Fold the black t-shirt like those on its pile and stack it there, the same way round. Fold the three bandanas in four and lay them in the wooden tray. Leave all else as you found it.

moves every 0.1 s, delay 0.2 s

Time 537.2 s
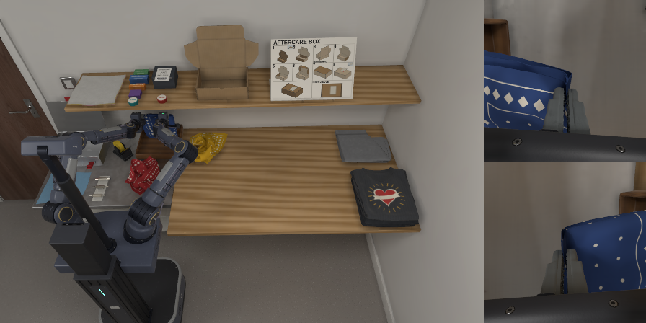C549 R380852657499536593499593464004e425810540 L343852657505536593501407536004e292797550

R496508523 L496508522502501500500
R496507519502500500500 L496507519
R497504513 L497504513
R498503508 L497503508
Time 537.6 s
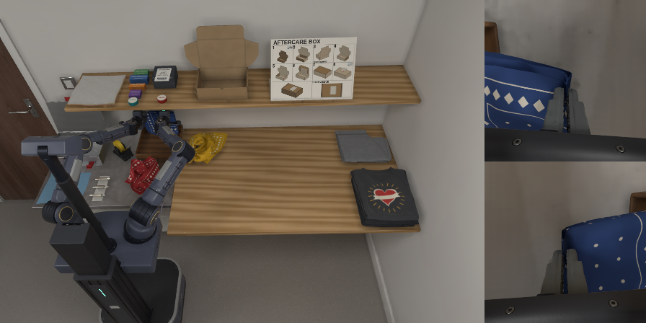C549 R379857668499536593499593464004e419818548 L342857669506535593501406535004e295807555

R498501503 L498501503
hold
L499499499501499499500
hold
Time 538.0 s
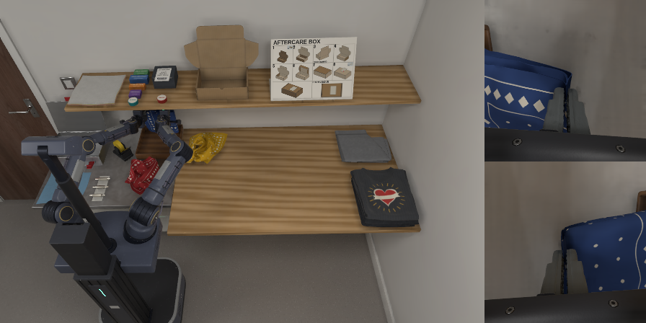C549 R378859672499534594499594466004e417821550 L341858673506534594502406534004e296812557

hold
hold
hold
R499498499
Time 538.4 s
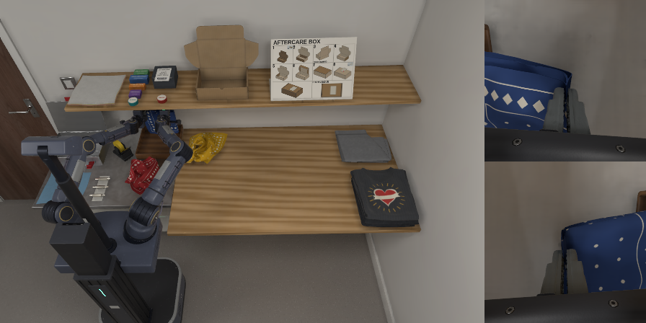C549 R378859672499534594499594466004e417821550 L341859673506534594500406534004e296812557

hold
hold
hold
hold
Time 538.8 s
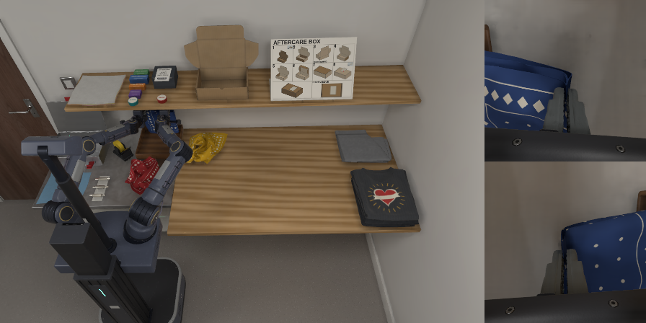C549 R378859672499534594499594466004e417821550 L341859673506534594500406534004e296812557

hold
hold
hold
hold
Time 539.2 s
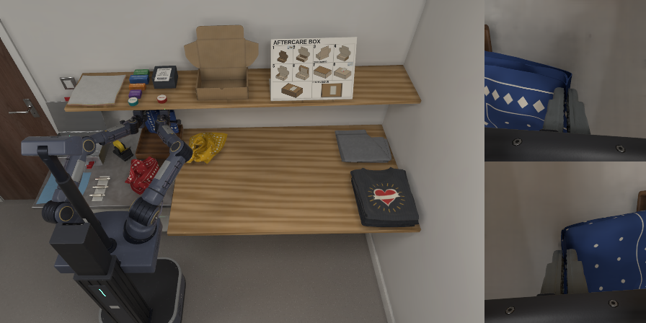C549 R378859672499534594499594466004e417821550 L341859673506534594500406534004e296812557

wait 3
R499500499 L499501499
R499503501 L498504501
R498506503 L498506503500500501500
R498508506 L497508506
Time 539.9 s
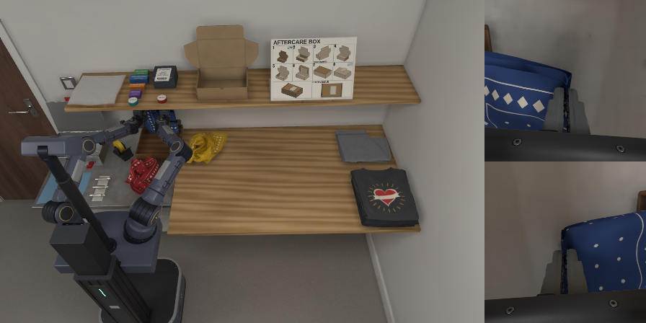C549 R378859672499534594499594466004e417821550 L341859673506534594500406534004e296812557

R498508509 L497509509
R498508512 L498509512
R499508513 L499508513
R500508511 L499508511500500500500
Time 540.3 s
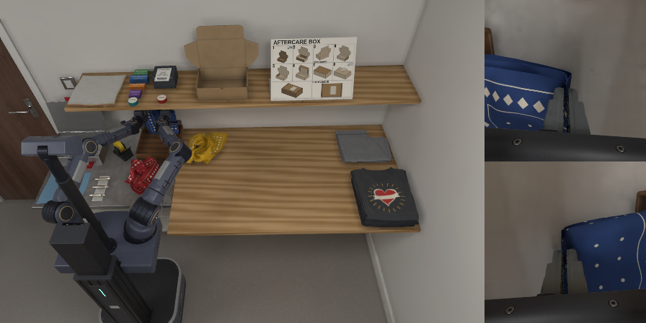C549 R378862675499534594499594466004e414824553 L341863676505534594501406534004e297817558

R500510502499500500500 L499510502498500500500
R499512493497500500500 L499512493497500500500
R499512488495500500500 L499512487495500500500
R499511486493500500500 L499510485493500500500
